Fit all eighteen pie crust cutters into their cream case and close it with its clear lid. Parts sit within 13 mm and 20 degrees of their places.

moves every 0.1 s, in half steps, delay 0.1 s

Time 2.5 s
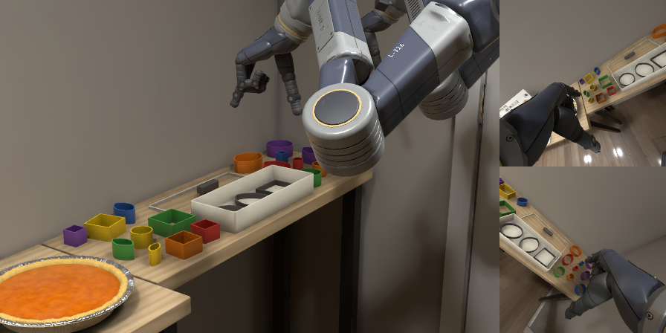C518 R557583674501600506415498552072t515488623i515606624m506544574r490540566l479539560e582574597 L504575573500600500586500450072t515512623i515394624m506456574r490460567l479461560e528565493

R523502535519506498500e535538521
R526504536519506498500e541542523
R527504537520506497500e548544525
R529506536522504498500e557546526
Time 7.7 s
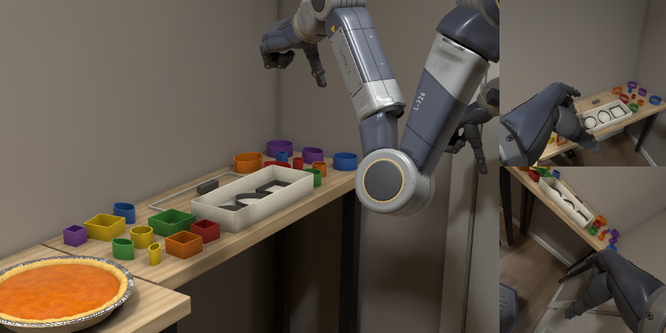C518 R605625644500600500414500550072t515488623i515606624m506544574r490540566l479539560e691567587 L519566603513584552578524442072t515512623i515394624m506456574r490460567l479461560e549591516

L520514509521494491500e595534526
L520526502518492491500e601528517
L519538495513490490500e604520509
L517550486507490489500e607510499
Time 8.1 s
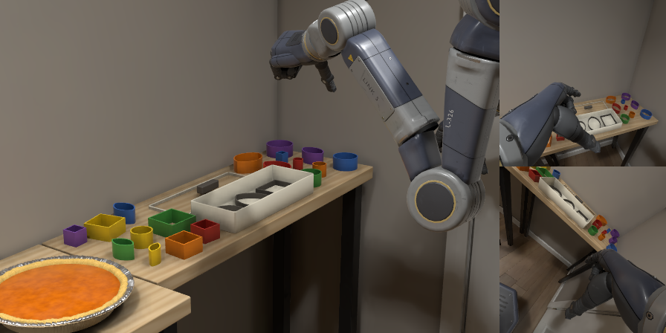C518 R605625644500600500413500550072t515488623i515606624m506544574r490540566l479539560e691567587 L523570605516574565582526450072t515512623i515394624m506456574r490460567l479461560e569598522

L520560477503488490500e605502488
L522570467497488492500e603496479
L525576457492488493500e599486470
L526580449485488494500e593478462
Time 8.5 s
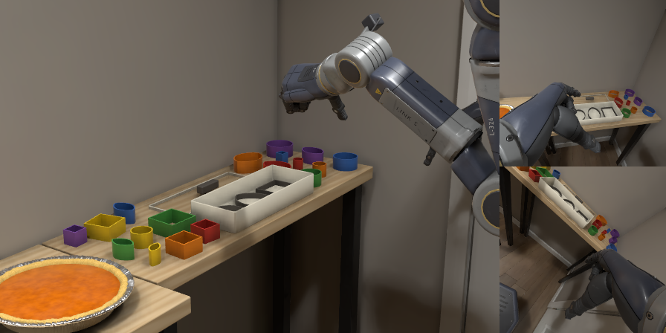C518 R605625644500600500413500550072t515488623i515606624m506544574r490540566l479539560e691567587 L527584600515573566588521457072t515512623i515394624m506456574r490460567l479461560e592599520

L528582439480490498500e585470456
L529582431478492497500e577466449
L531580424474494500500e569462445
L529572418471496502500e560456444
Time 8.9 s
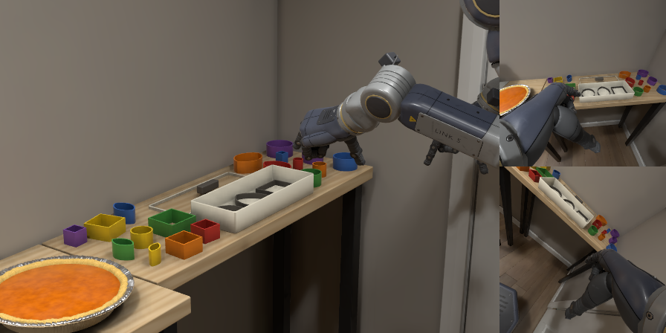C518 R605625644500600500413500550072t515488623i515606624m506544574r490540566l479539560e691567587 L533603586512582556591512461072t515512623i515394624m506456574r490460567l479461560e612593511

L528564414470498504500e549454443
L526556413468502505500e541454442
L521550411468504508500e533452445
L517540415471504508500e529452449
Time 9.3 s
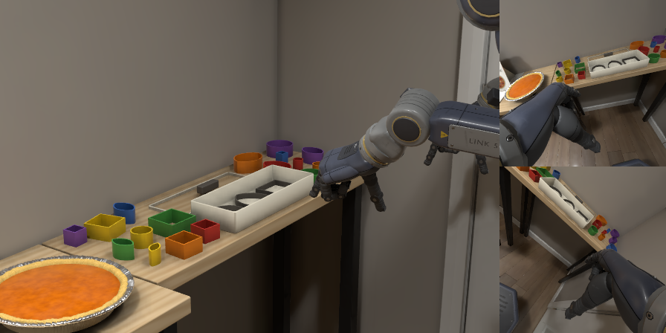C518 R605625643500600500413500550072t515488623i515606624m506544574r490540566l479539560e691567587 L539617566509593535591507459072t515512623i515394624m506456574r490460567l479461560e623583498

L515530419472504507500e521456453
L510522426473506508500e515458458
L506516431475508507500e509462463
L504512441478506507500e506466469
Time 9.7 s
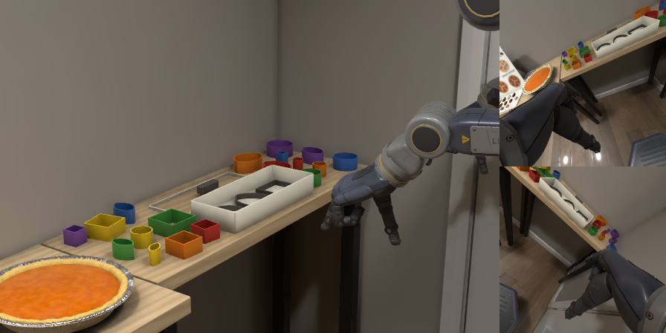C518 R605625643500600500413500550072t515488623i515606624m506544574r490540566l479539560e691567587 L542623548504599515589503455072t515512623i515394624m506456574r490460567l479461560e628573488

L501508450482506507500e504472473
L500504462485506504500e502478480
L500502472490504503500e502482486
L499500483492502503500e501488492
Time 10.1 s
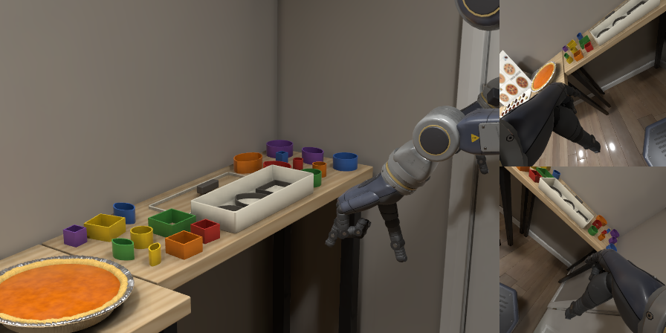C518 R605625643500600500414500550072t515488623i515606624m506544574r490540566l479539560e691567587 L542625537501600503587500450072t515512623i515394624m506456574r490460567l479461560e629566481

L501500492e500496497
L500500497
L500500500
hold
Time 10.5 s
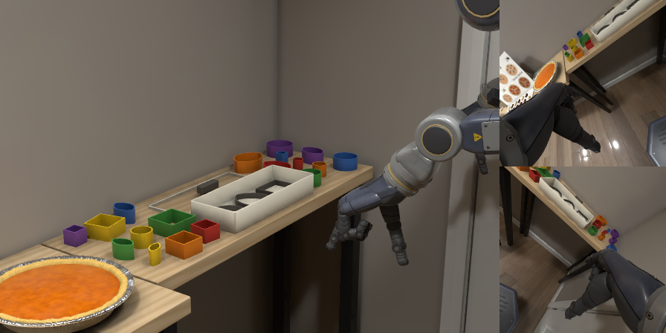C518 R605625643500600500413500550072t515488623i515606624m506544574r490540566l479539560e691567587 L542625535500600500587500450072t515512623i515394624m506456574r490460567l479461560e630564480

hold
B503500499
B513501496
B526502492
B539502489
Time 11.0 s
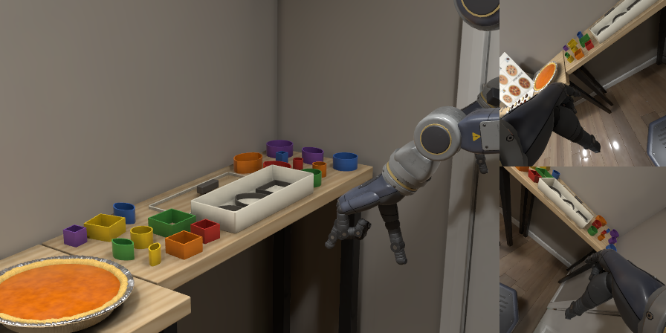C518 R605625644499600500414499551072t515488623i515606624m506544574r490540566l479539560e690567588 L541625536499600500586501450072t515512623i515394624m506456574r490460567l479461560e627564481

B549502486
B556503484
B559503483
B558503483
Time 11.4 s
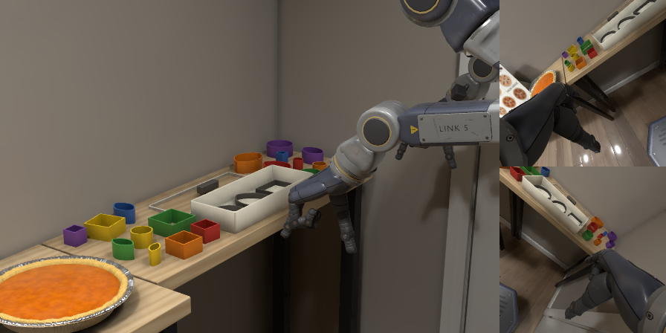C518 R589625655500600500416500554072t515488623i515606624m506544574r490540566l479539560e672568595 L521625550500600500584500446072t515512623i515394624m506456574r490460567l479461560e606565491

B553503484
B545503486
B535502489
B523501493
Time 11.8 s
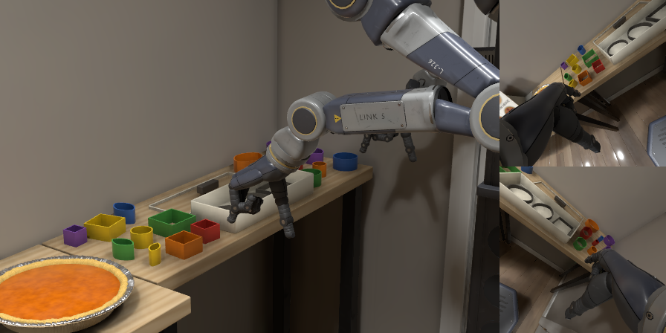C518 R572625668500600500419500558072t515488623i515606624m506544574r490540566l479539560e654567603 L500625566500600500582500442072t515512623i515394624m506456574r490460567l479461560e582564502

B510500497
hold
hold
hold
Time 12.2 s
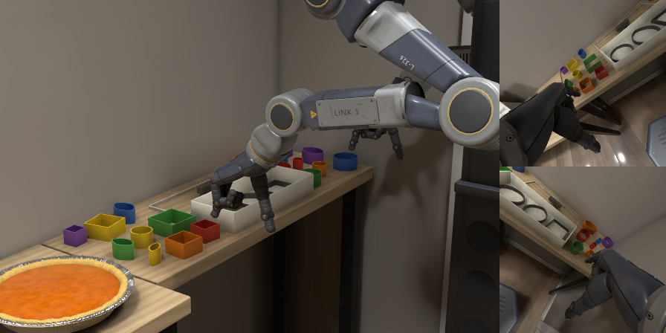C518 R569625671500600500419500559072t515488623i515606624m506544574r490540566l479539560e649567606 L495625570500600500581500441072t515512623i515394624m506456574r490460567l479461560e576564506

hold
hold
hold
hold
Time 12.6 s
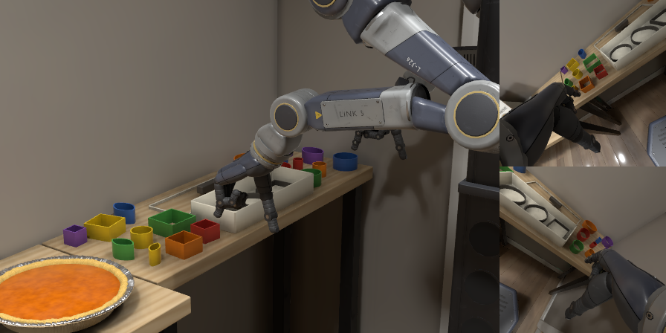C518 R569625671500600500419500559072t515488623i515606624m506544574r490540566l479539560e649567606 L495625570500600500581500441072t515512623i515394624m506456574r490460567l479461560e576564506

hold
hold
R486500506500496500500t500507502i500493502 L483500506500498500500t500493502i500507502
R465502515500492500500t500512502i500489502 L459502512500496500500t500488502i500511502
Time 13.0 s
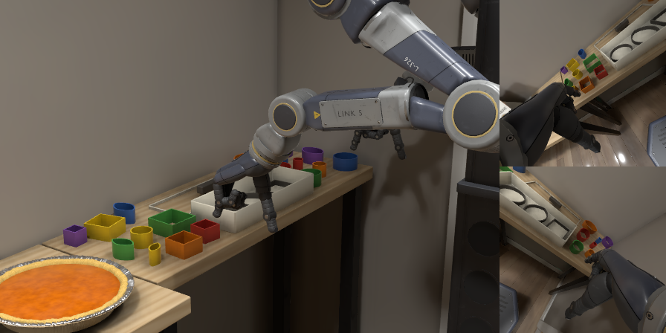C518 R569625671500600500419500559072t515488623i515606624m506544574r490540566l479539560e649567606 L495625570500600500581500441072t515512623i515394624m506456574r490460567l479461560e576564506

R440502531500490500500t500511501i500488501 L431504524500494500500t500489501i500512501
R423502542500488500500t500510500i500489500 L406504531500492500500t500490500i500511500
R419502552500488500500t500509499i500490499 L395504533500492500500t500491499i500510499
R422502558500488500500t500510500i500489500 L397504532499492501500t500490500i500511500
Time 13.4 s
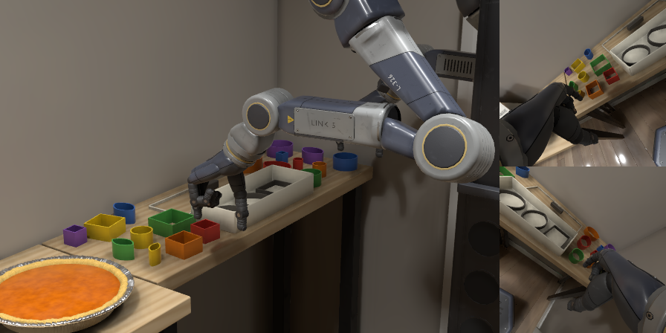C518 R558625676499600500415499553051t515501625i515591626m506544574r490540566l479539560e640581616 L481625574500600501583500445051t515499625i515409626m506456574r490460567l479461560e565580513

R429502565500486500500t500511500i500488500 L408504529499492501500t500489500i500512500
R437500573500486500500t500511500i500488500 L423508525500492500500t500489500i500512500
R444500583500486500500t500510500i500495500 L446526519500494500500t500490500i500511500
R450500586501488501500t500508500i500495500 L467542510499496501500t500491500i500505500
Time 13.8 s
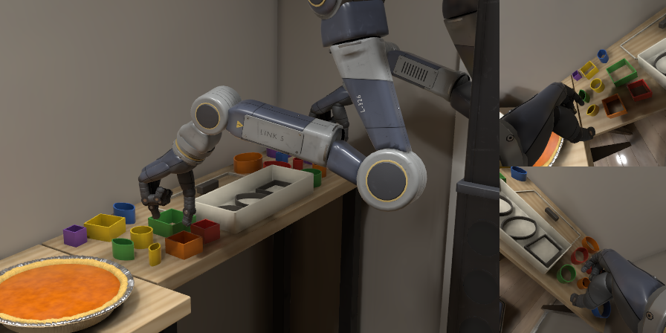C518 R541626691500600499410500544030t515514625i515576625m506544574r490540566l479539560e617596629 L461627580501600500586500450030t515486625i515424625m506456574r490460567l479461560e550595533

R458502583503488500500t500505499i500491499m500500499r500500499l500500499 L486542503500498503500t500502500i500501500
R470506575503488500500t500501500i500497500m500500501r499500500l500499500 L499530499t501492498i501511498m500500499r500500498l500500499
R480524554501490501500t500507499i500493499m501500500r500500499l500500499 L503516497t500497500i500502500m500500501r500500499l500501500
R488542534501494501500t500501500i500502500m500500501r500500501l500500501 Lt500491498i500507498m500500499l500500499
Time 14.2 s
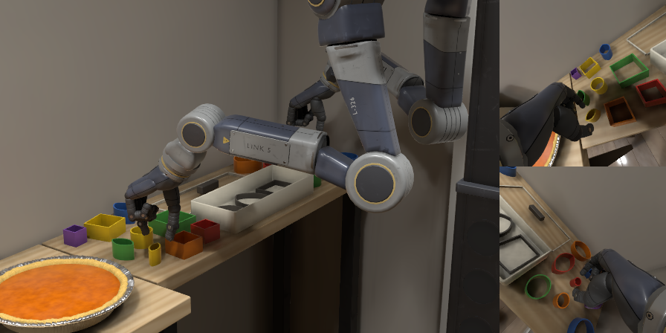C518 R531627708500600499406500535019t515522624i516568625m506543574r490540566l479539559e591600638 L456636582500600500587500451020t515480624i516432625m506457574r490460566l479461559e548596536

R497542517 Lt501480495i502517494m500500497r500499498l500499498
R501530504 Lt499500501i499497501m500500501r500500501l500500501
R501516499 Lt499507502m500500502r500500501
Ri499501500l500500499
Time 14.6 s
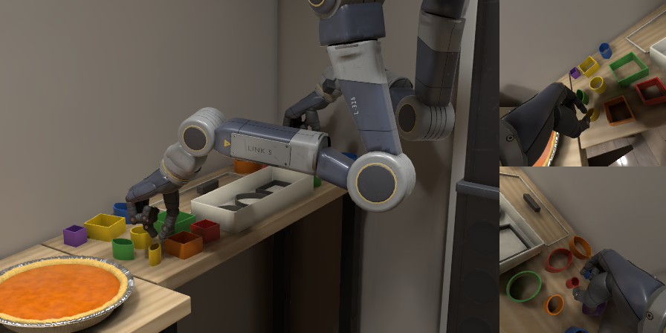C518 R530635713500600500405500532018t515524624i516570625m506543575r490540567l478539560e587599640 L456636582500600500587500451000t516465622i517443622m506457572r490460565l478461558e548596536

Rr500500499
hold
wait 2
R504498499
L503498497
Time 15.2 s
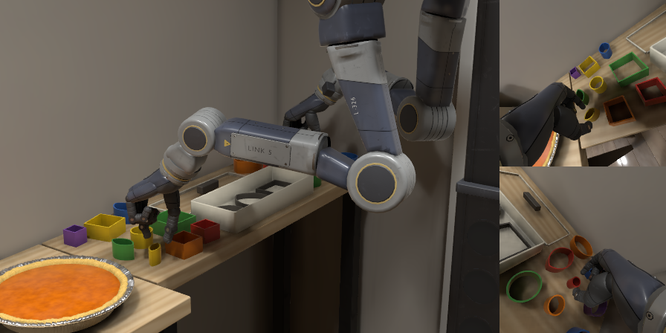C518 R530636713500600500405500533019t515523624i515571625m506543575r490540566l478539559e588599640 L456636582500600500587500451016t515475624i515432626m506457575r490460566l478461560e548596536

hold
R501498499
hold
hold
L503486500500498500500
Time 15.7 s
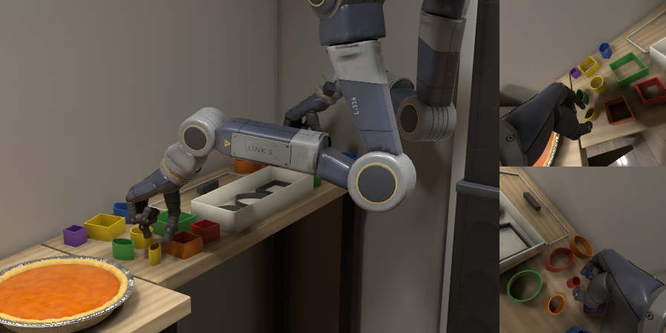C518 R530636713500600500405500533019t515523624i515571625m506543575r490540566l478539559e588599640 L456636581500600500587500451016t515475624i515432626m506457575r490460566l478461560e548596535

L503474500500496500500
L500476500500486500500
L500484500500476500500
L500492500500472500500
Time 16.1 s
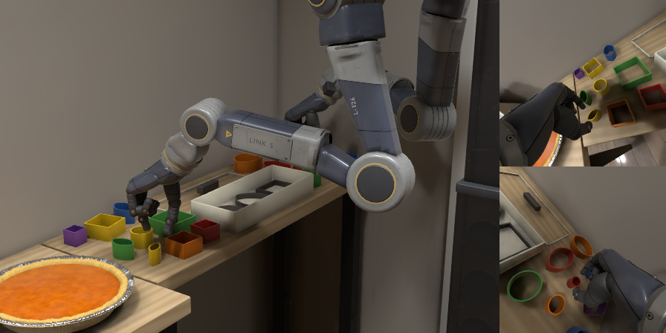C518 R530636713500600500405500533019t515523624i515571625m506543575r490540566l478539559e588599640 L456632582500600500591500458016t515475624i515432626m506457575r490460566l478461560e548596536

L501498499500470500500
L501508499500474500500
L501516499500480500500
L501520499500488500500
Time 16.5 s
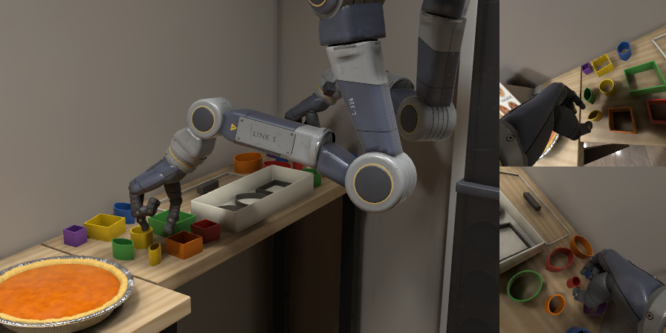C518 R530636713500600500405500533019t515523624i515571625m506543575r490540566l478539559e588599640 L456633582500600500597500477016t515475624i515432626m506457575r490460566l478461560e548596536

L501520499
L501512499
hold
hold
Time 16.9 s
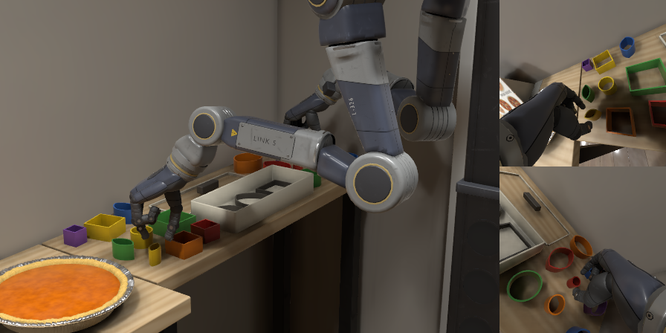C518 R530636713500600500405500533019t515523624i515571625m506543575r490540566l478539559e588599640 L456636582500600500598500481016t515475624i515432626m506457575r490460566l478461560e548596536

hold
L500508500
L501518501
L501524501
L500524500
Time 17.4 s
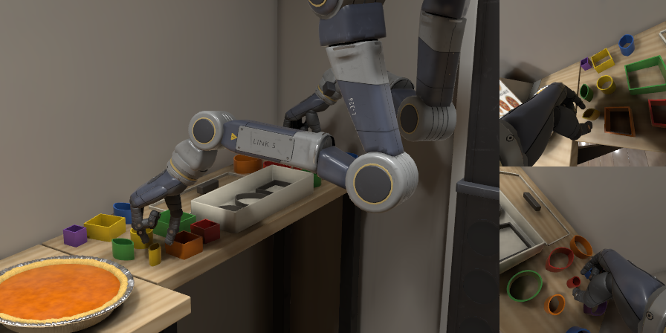C518 R530636713500600500405500533019t515523624i515571625m506543575r490540566l478539559e588599640 L456639582500600500598500480016t515475624i515432626m506457575r490460566l478461560e548596536

L501520499
L501514499
hold
hold
